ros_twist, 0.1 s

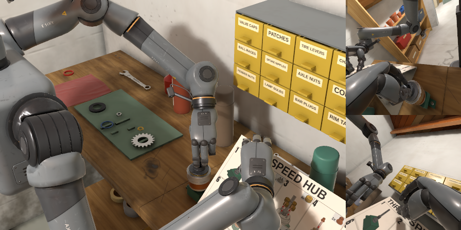R 474 -359 1130, 62 55 -56, 40 39 83, 12, tips 17 32 124, 25 61 124, 6 61 124, -14 61 121. L 453 -195 1032, 0 -1 -100, 61 79 0, 10, tips 24 -35 123, 25 -65 125, 6 -58 123, -14 -42 56. Base. Camera -139 -918 1780, 48 69 -54, 80 -60 -5

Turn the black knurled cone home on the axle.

right_twist: {linear: {x: 0.000, y: 0.000, z: 0.000}, angular: {x: 0.00, y: 0.00, z: 0.00}}
right_gripper: {position: 0.013}
right_thumb: {thumb_x: 0.000, thumb_y: 0.000, thumb_z: 0.000}
right_index: {index_x: 0.000, index_y: 0.000, index_z: 0.000}
right_middle: {middle_x: 0.000, middle_y: 0.000, middle_z: 0.000}
right_ring: {ring_x: 0.000, ring_y: 0.000, ring_z: 0.000}
left_twist: {linear: {x: 0.000, y: 0.000, z: 0.000}, angular: {x: 0.00, y: 0.00, z: 0.00}}
left_gripper: {position: 0.013}
left_thumb: {thumb_x: 0.000, thumb_y: 0.000, thumb_z: 0.000}
left_index: {index_x: 0.000, index_y: -0.011, index_z: 0.000}
left_middle: {middle_x: 0.000, middle_y: -0.011, middle_z: 0.000}
left_ring: {ring_x: 0.000, ring_y: 0.000, ring_z: 0.000}
cmd_vel: {linear: {x: 0.000, y: 0.000}, angular: {z: 0.00}}
